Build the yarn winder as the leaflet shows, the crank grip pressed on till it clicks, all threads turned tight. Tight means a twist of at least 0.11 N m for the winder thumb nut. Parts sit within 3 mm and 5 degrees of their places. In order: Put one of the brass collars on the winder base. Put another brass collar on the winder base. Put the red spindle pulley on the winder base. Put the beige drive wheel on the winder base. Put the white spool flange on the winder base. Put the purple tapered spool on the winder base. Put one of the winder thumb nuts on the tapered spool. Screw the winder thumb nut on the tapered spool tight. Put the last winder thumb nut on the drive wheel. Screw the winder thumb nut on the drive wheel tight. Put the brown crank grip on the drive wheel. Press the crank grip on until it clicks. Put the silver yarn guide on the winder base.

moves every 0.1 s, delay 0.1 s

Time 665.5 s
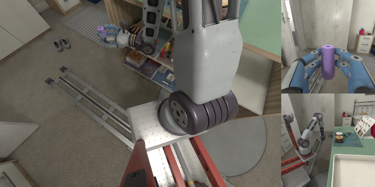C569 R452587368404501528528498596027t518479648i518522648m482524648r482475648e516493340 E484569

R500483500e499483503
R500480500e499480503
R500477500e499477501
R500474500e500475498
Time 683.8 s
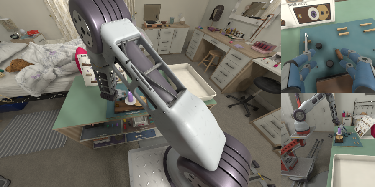C549 R455652382500576565600500500066t518459646i518541647m482541647r482459647e478515319 E490549

R504516501t500510500i500490500m500490500r500510500
R501512500t500511500i500489500m500489500r500511500
R500510500t500511500i500488500m500488500r500512500
R500508500t500511500i500488500m500488500r500512500
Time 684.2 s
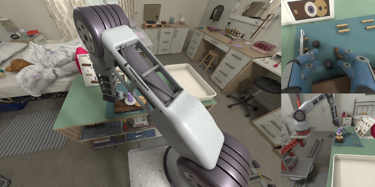C549 R456658382500576565600500500043t518471647i518530647m482530647r482469647e477521322 E490549

R500505500t500511500i500488500m500488500r500512500
Rt500502499i500497499m500497499r500504499
Rt500508497i500488496m500488496r500513495
Rt500515494i500479491m500478491r500523490
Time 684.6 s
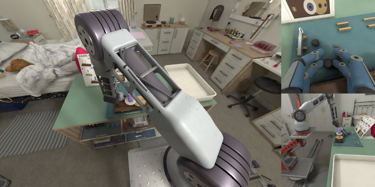C549 R456660382500576565600500500022t518481646i518519646m482520646r482480647e476522322 E490549

Rt500520492i500473488m500471487r500529487
Rt500513494i500481491
Rt500505498i500492497m500476490r500523491
Rt500498501i500502501m500486495r500513495
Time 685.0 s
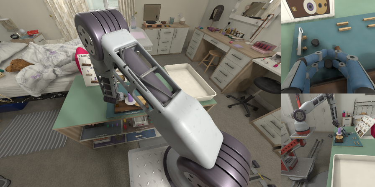C549 R456660382500576565600500500000t518493642i518504640m482518646r482483645e476522322 E490549

R500498500t500491503i500512504m500496499r500503499
R500490500t500491503i500512504m500497499r500503500
R500481500t500496501i500506502m500492497r500507498
R499471500t500508497i500490496m500481493r500518493
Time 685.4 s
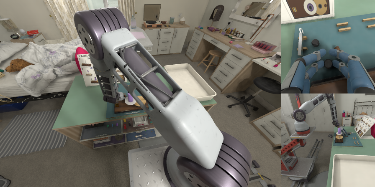C549 R456657382500576565600500500013t518485645i518514644m482519646r482481646e478518321 E490549

R500463500t500516493i500478490m500472487r500528487
R501455498t500514494i500480490m500472487r500528487
R504450497t500508496i500488494
R511449491t500501499i500498499m500481492r500519492
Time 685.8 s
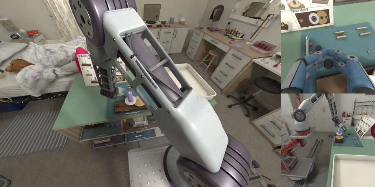C549 R456643382500576565600500500000t518493642i518504640m482517646r482483646e483508316 E490549

R519453485t500494502i500507503m500491497r500509497
R526458479t500490504i500513505m500497500r500503500
R530463476t500492503m500497499
R533468474t500502499i500498499m500486495r500513495
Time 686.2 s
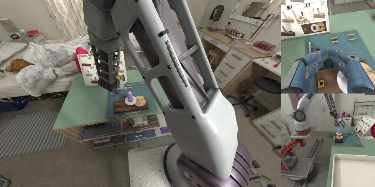C549 R464623376500576565600500501006t518487644i518509643m482519646r482482646e495490305 E490549

R534474474t500513494i500482492m500475489r500524489
R531488478t500516492i500478488m500472486r500528486
R525501485t500511495i500485492r500527487
R514505493t500505498i500493497m500476489r500523490
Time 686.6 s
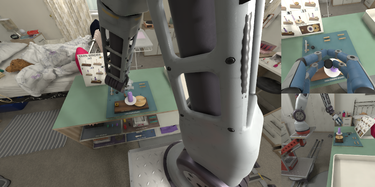C549 R478612365499576566600500501000t518492641i518504640m482517646r482483645e507479295 E490549

R505502497t500498501i500503502m500486495r500514495
Rt500491504i500512505m500496499r500504499
Rt500491503i500513504m500497499r500503499
Rt500497501i500504501m500491497r500509497
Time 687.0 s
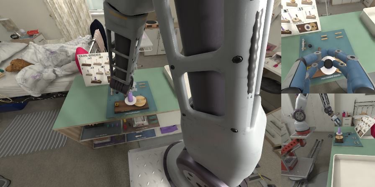C549 R482613363500576565600500500006t518487644i518510643m482518646r482482646e508479295 E490549

R500503501t500509496i500488494m500479491r500520492
R500507502t500516493i500478489m500471486r500528487
R500509502i500482491
R500508501t500505498i500492497m500475489r500524489
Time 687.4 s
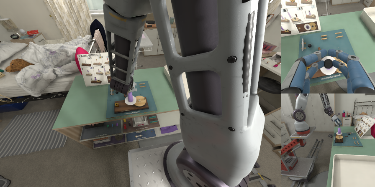C549 R482614364500576565600500500000t518492642i518504640m482518646r482483646e507480296 E490549

R500508500t500498501i500502502m500485495r500515495
R500508500t500491503i500511505m500495499r500504499
R500505500t500491503i500513505m500498499r500503499
Rt500496502i500507503m500494498r500507498
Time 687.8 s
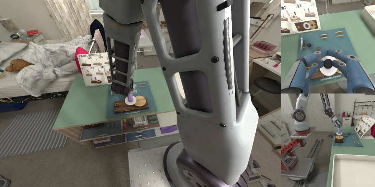C549 R481618364500576565600500500006t518487644i518509643m482518646r482482646e505482299 E490549

Rt500507497i500491496m500483493r500518493
Rt500516493i500478489m500473487r500528487
Rt500502499i500495498m500485494r500515494
Rt500485505i500511504m500507500r500494500
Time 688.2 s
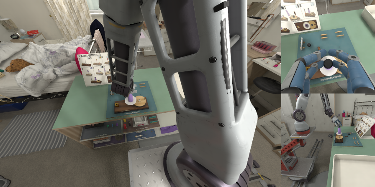C549 R481618364500576565600500500000t518492642i518504640m482517645r482482646e504482299 E490549

Ri500511505m500506500
Ri500511504m500506500r500494499
Ri500510503m500506501r500494500
Ri500508502m500502501r500498501
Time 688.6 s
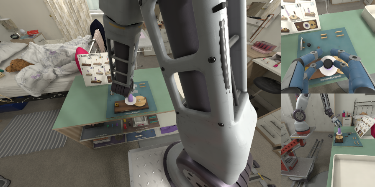C549 R481618364500576565600500500022t518477647i518516646m482523645r482477645e504482299 E490549

Ri500506501m500500501r500501501
Rm500498501
hold
Rr500501501
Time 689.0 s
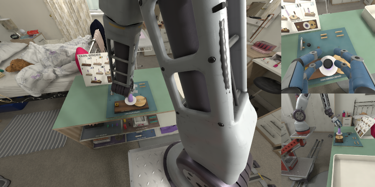C549 R482618364500576565600500500030t518477647i518523647m482524646r482476646e504482299 E490549

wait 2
R500501500
R501502499
R506502499
R512501501
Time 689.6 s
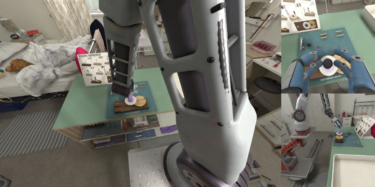C549 R482619364500576565600500500030t518477647i518523647m482523647r482477647e504482299 E490549

R514500509
R511500516r500505499
R493501514r500510498
R475501505r500511498
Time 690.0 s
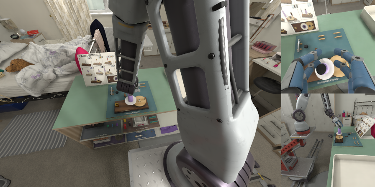C549 R484619368500576565600500500030t518477647i518523647m482523647r482475647e506483302 E490549

R476500492r500504499
R489499482r500500499
R492499477r500498500
R492501478
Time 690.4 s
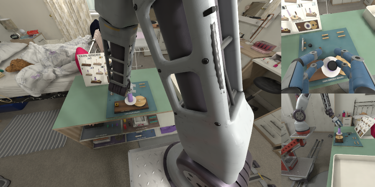C549 R478619364500576565600500500030t518477647i518523647m482529648r482479646e502483299 E490549

R508501485m500490498
R525500495m500488497
R523500508m500495499
R512500519m500499500
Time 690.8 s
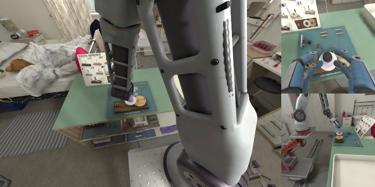C549 R483619359500576565600500500030t518477647i518523647m482522646r482477646e503482297 E490549

R509500523m500502501
R509500522r500505500
R492501515m500501500r500511499
R475500505r500512499
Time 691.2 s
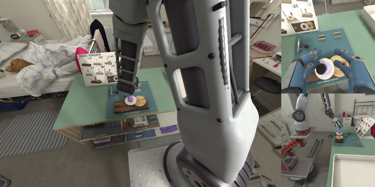C549 R484619368500576565600500500030t518477647i518523647m482523647r482474647e506483302 E490549

R476500492r500505499
R488500481r500500499
R492500478r500498500
R492500478
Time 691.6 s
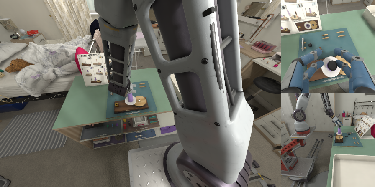C549 R478619364500576565600499500030t518477647i518523647m482530648r482479646e502483299 E490549

R508500485m500490498
R525500495m500488498
R524500508m500495499
R512500518m500499500
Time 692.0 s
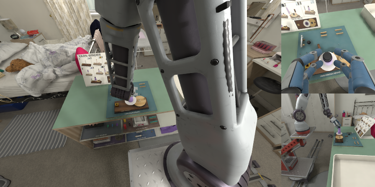C549 R483619359500576565600500500030t518477647i518523647m482522646r482477647e503482297 E490549

R508500523m500502500
R508500523
R493500515r500511498
R475500505r500511498
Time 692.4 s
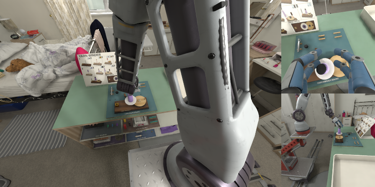C549 R485619368500576565600500500030t518477647i518523647m482523646r482474647e506483302 E490549

R476501492r500505499
R488500482r500500501
R492499477r500498500
R492500478m500495499
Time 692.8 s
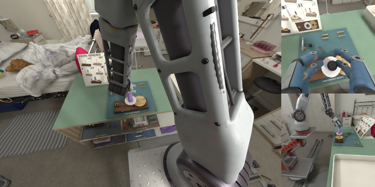C549 R478619364500576565600500500030t518477647i518523647m482530648r482478647e502483299 E490549

R508500485m500490498
R525500495m500488498
R523500508m500495499
R512500519m500499500
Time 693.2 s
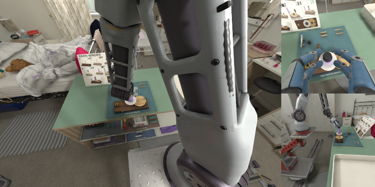C549 R483619359500576565600500500030t518477647i518523647m482522646r482477646e503482297 E490549

R509500523m500502501
R509500522r500505500
R492501515r500511499
R475501505r500512499
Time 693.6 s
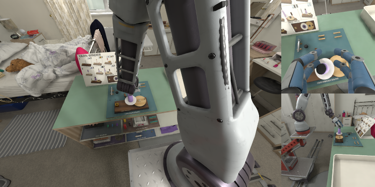C549 R485619368500576565600500500030t518477647i518523647m482523647r482474647e506483302 E490549

R476500492r500505499
R488499482r500501500
R492500478r500498500
R492501478m500495498
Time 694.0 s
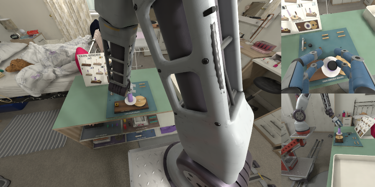C549 R478619364500576565600500500030t518477647i518523647m482530649r482479647e502483299 E490549

R507500485m500490497
R525500495m500488497
R524500508m500495499
R512500518m500499500
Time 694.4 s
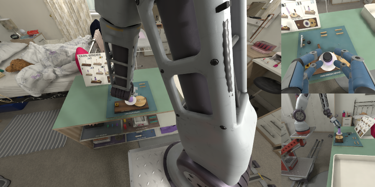C549 R484619360500576565600500500030t518477647i518523647m482521646r482477647e505482298 E490549

R508500522m500502501
R509500523
R493500516r500511499
R475500505r500512498
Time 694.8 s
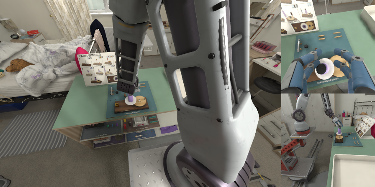C549 R486619368500576565600500500030t518477647i518523647m482523647r482471648e507482301 E490549

R476500491r500505499
R488500482r500500499
R492500478r500498500
R492500478
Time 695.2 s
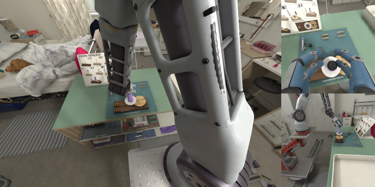C549 R478619364500576565600500500030t518477647i518523647m482530648r482479646e502483299 E490549

R507500485m500490498
R525501495m500488497
R524501508m500494499
R512500519m500499500
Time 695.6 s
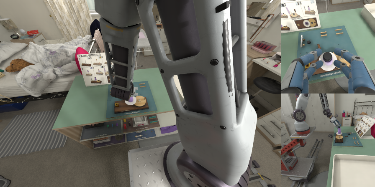C549 R484619360500576565600500500030t518477647i518523647m482521646r482477646e504482298 E490549

R508500523m500502501
R509500522
R493500515r500510499
R475500507m500501500r500511499
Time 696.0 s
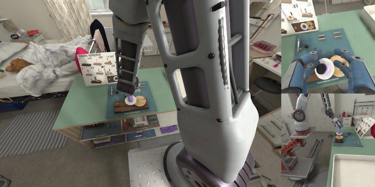C549 R485619368500576565600500500030t518477647i518523647m482523647r482474647e506483302 E490549

R477500502r500505499
Rr500501500
Rr500499500
R500500500r500498500
R499500498
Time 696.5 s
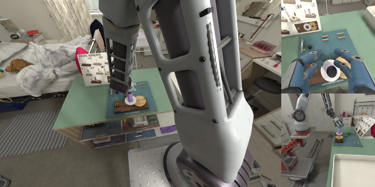C549 R479619369500576565600500500030t518477647i518523647m482523647r482478647e503484301 E490549

R498500490
R497500481
R493500478
R492500478m500495498
